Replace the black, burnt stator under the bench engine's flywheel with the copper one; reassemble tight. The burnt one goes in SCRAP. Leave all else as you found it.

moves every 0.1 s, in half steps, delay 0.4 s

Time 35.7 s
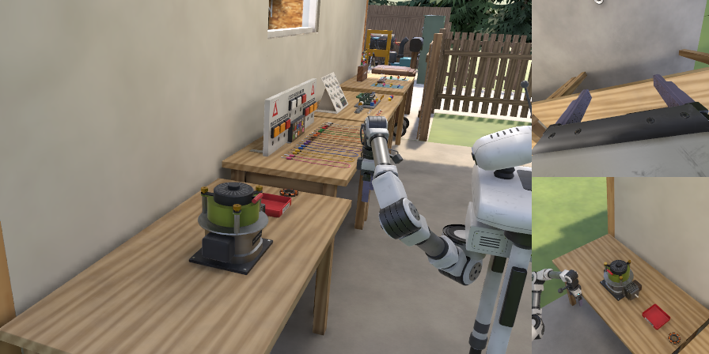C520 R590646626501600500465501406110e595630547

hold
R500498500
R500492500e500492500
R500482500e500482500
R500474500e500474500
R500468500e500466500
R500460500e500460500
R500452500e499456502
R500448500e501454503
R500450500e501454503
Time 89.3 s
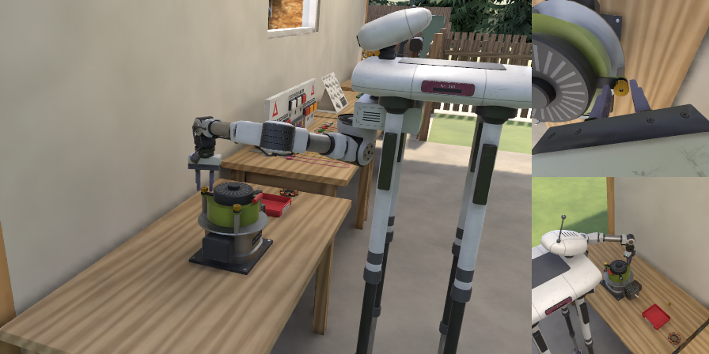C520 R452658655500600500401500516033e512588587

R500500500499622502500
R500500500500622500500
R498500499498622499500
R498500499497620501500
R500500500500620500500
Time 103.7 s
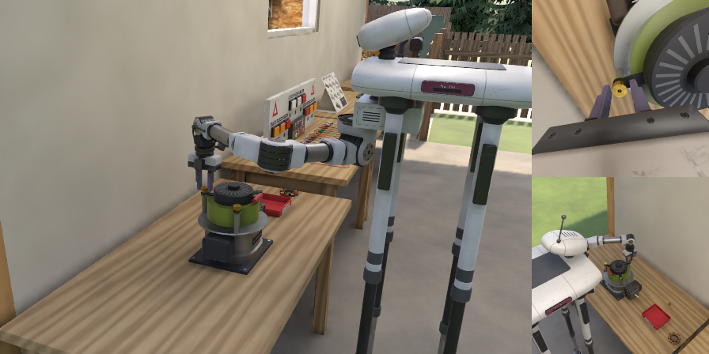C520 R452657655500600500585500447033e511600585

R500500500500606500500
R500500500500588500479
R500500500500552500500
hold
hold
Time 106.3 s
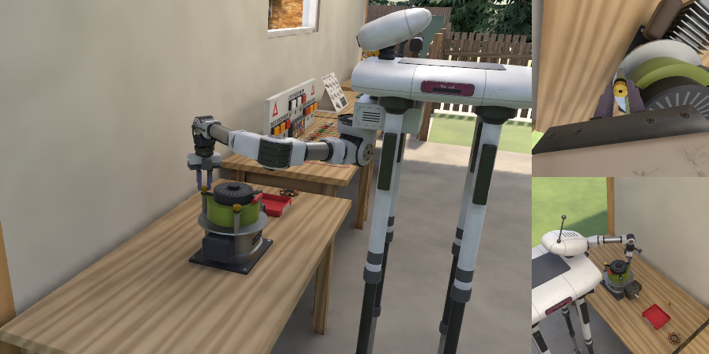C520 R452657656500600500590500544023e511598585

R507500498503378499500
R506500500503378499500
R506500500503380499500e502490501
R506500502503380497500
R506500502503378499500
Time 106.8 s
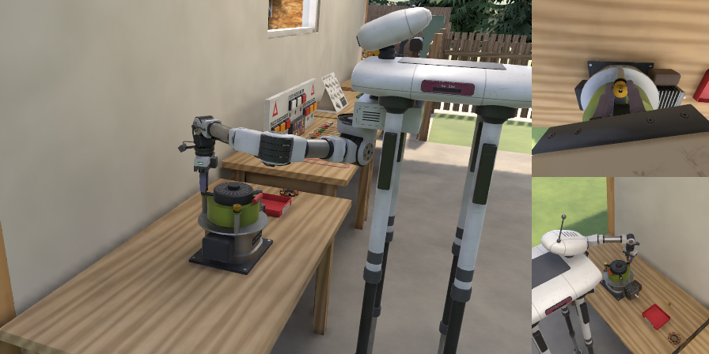C520 R451657655499600500500500600023e511595585

R506500502503378499500
R506500502503382499500
R505500504503394499500
R503500503502412501510e502494501
R503500503502448501500
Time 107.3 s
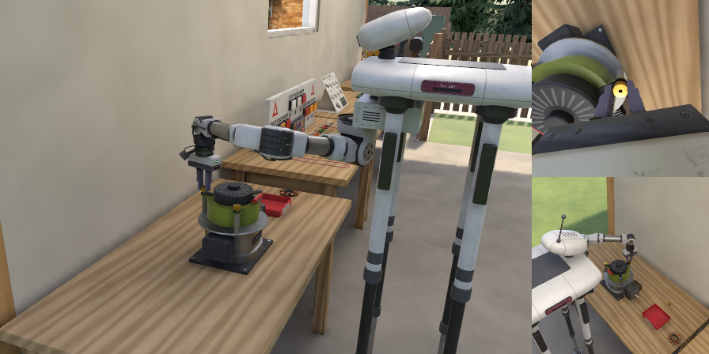C520 R452657655500600499411500545023e511591586

R503500503502480501500
hold
hold
R500500500502502501500
R500500500502506501500
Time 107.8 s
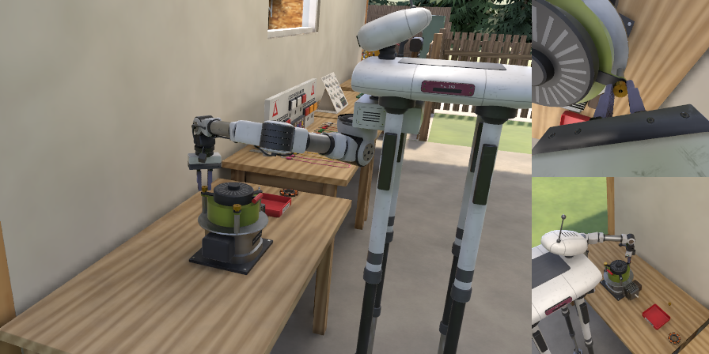C520 R452657655500600499404500473023e512587587

R500500500500532500500
R500500500500564500500
R500502500500590500500
R500502500500606500500
R500500500498612499500
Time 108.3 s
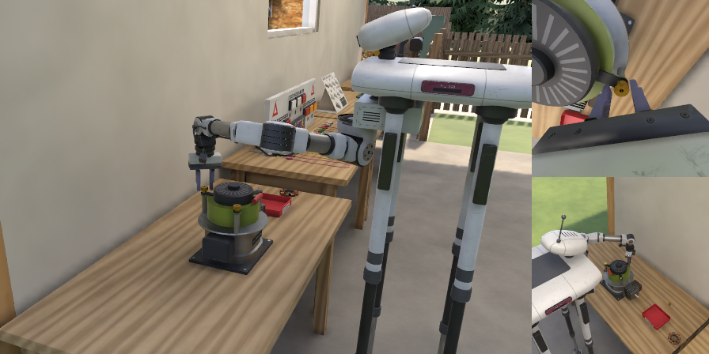C520 R452657655500600500403500476033e512588587

R500498500498612499500
R500500500499614502500
R498500499499614502500
R498500499500614500500
R500500500500612500500
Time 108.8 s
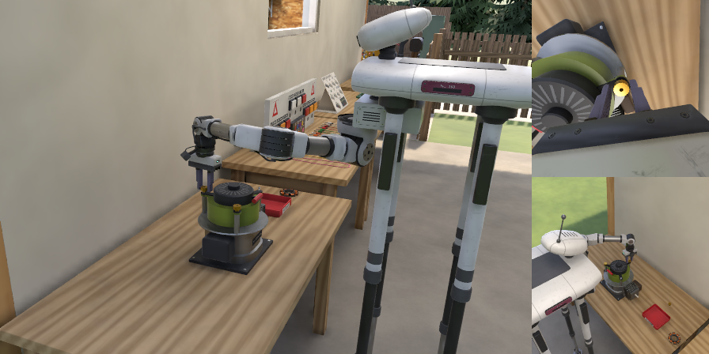C520 R452657655500600500420500560033e512591586

R500500500500612500500
R500500500497614501500
R500500500497614501500
R500500500500614500500
R500500500500614500500
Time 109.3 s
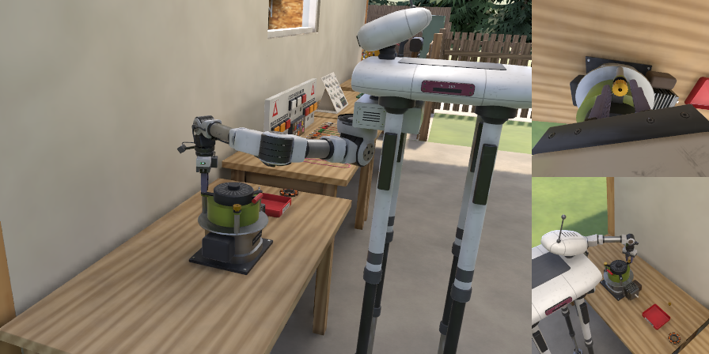C520 R452657655500600500510500599033e511595585

R500500500500612500500
R500500500498612499500
R500500500498614499500
R500500500499614502500
R500500500499614502500
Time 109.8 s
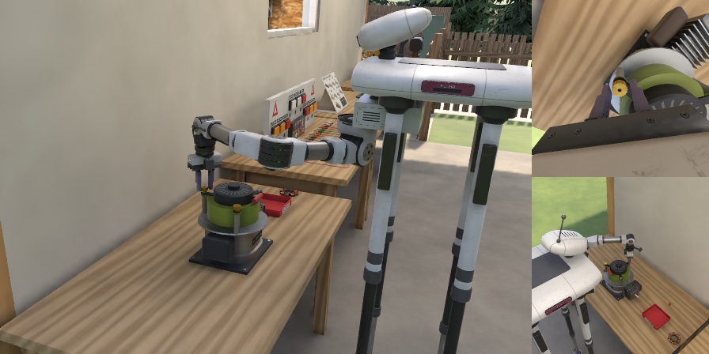C520 R452657655500600500591500542033e511598585

R500500500500612500500
R500500500498610499500
R500500500498600499500
R500500500500582500479
R500500500500548500500
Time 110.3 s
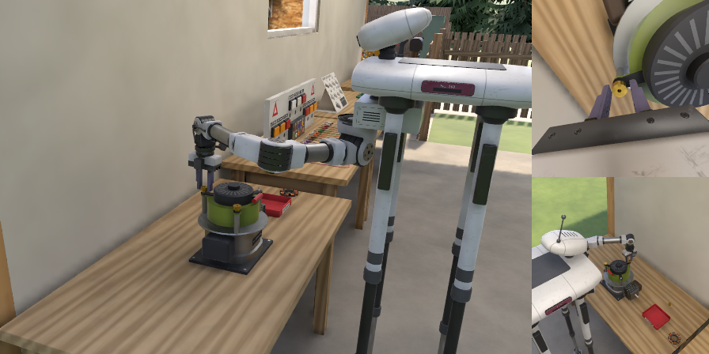C520 R452657655500600500582500443033e511600585

R500500500500518500500
R500500500
hold
hold
hold
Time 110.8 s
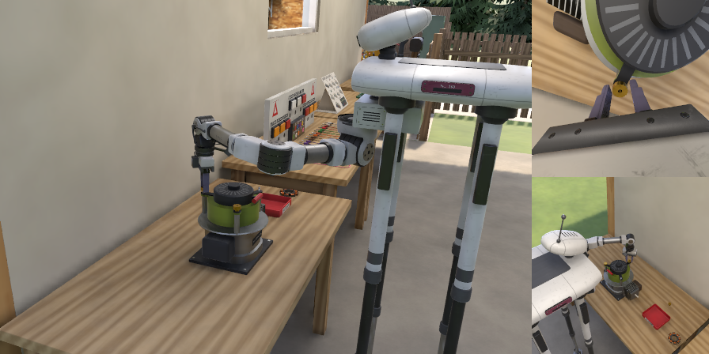C520 R452657655500600500527500404033e511602585

hold
R501500498500468500500e500502500
R501500498500434500500
R501500498500408500500
R501500498500394500500
R501498498500388500500e500496500
R501498498500386500500
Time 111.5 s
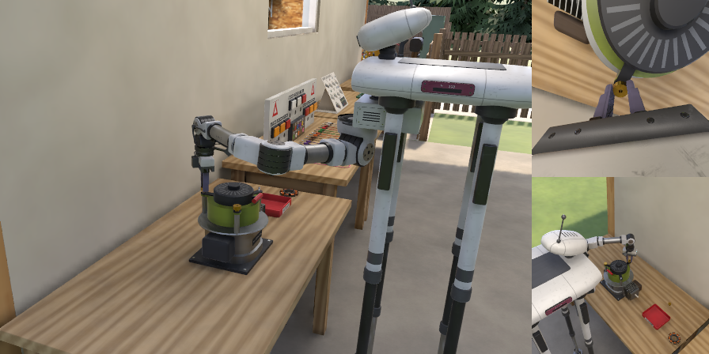C520 R452657655500600500535500406023e511602585

R501498496502386501500
R501498496502386501500
R503498497502386501500
R503496497501386498500
R503496497501386498500
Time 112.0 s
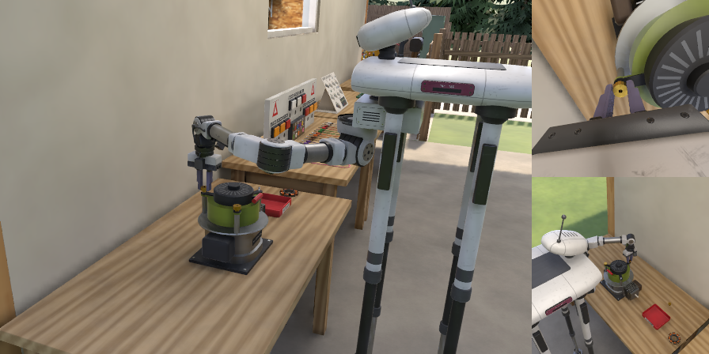C520 R452657656500600500596500471023e510601585

R505496497501386498500
R505496497503386499500
R505496497503386499500e503492499
R505496497501388498500
R506496500501388498500
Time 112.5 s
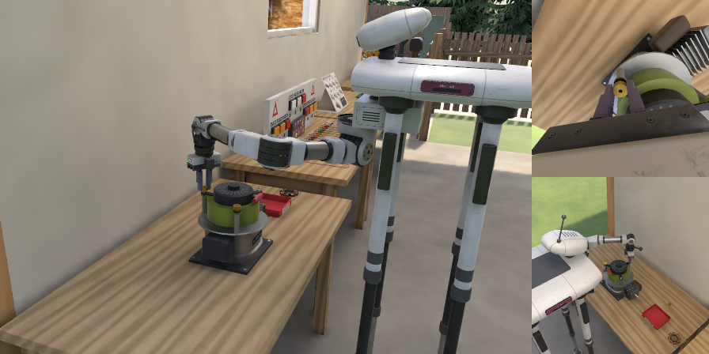C520 R452657656500600500574500567023e511597585

R506494500503386499500
R506494500503386499500
R506494502503386499500
R506496502503390499500
R504498501501400498500e501490503
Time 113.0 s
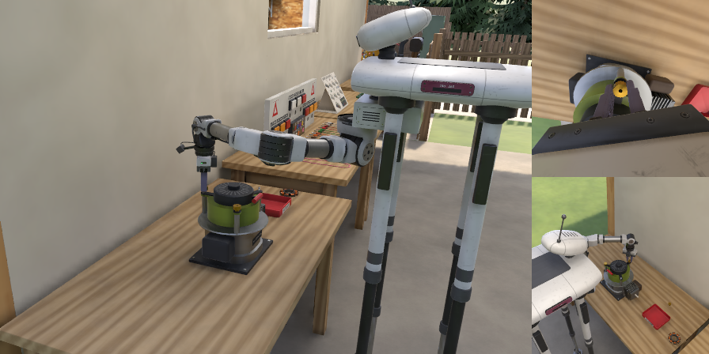C520 R451657655499600499482500598023e511594586

R504498501501418498500
R503498503501452498500
R503498503501482498500
hold
hold
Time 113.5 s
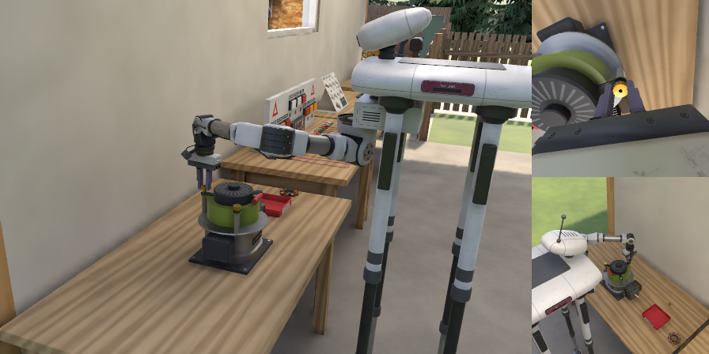C520 R452656655499600500408499539023e512589586

R503484503
R504464501
R504440501
R498426493500510500500
R481438462500540500500
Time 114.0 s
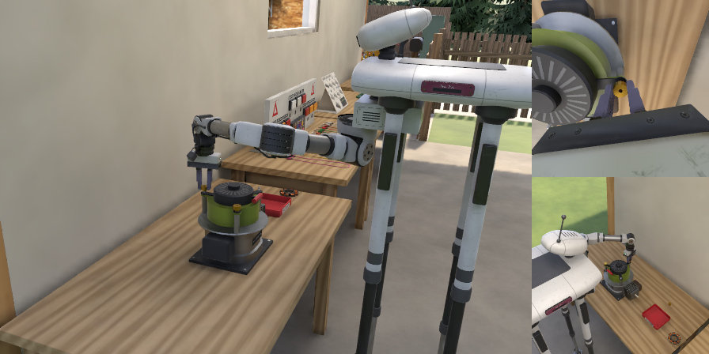C520 R452656655500600500402500518023e512589587

R465466428500572500500
R455498406500592500500
R450520400499602502500
R451540398499604502500
R451556398497604501500
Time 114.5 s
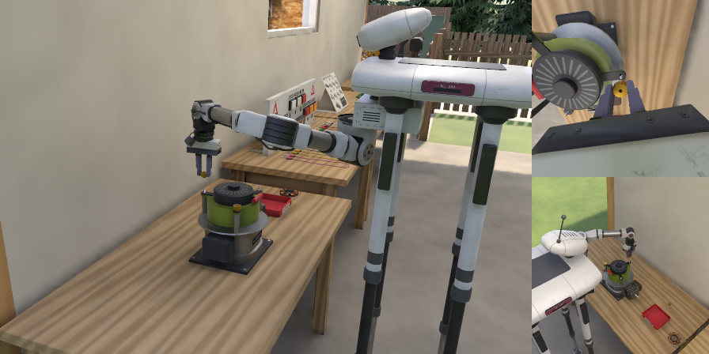C520 R451642652500600500405500530023e514583586

R453572405497598501500
R456584414499590502500
R463598427499576502500
R469608440499562502500
R479618460497542501500
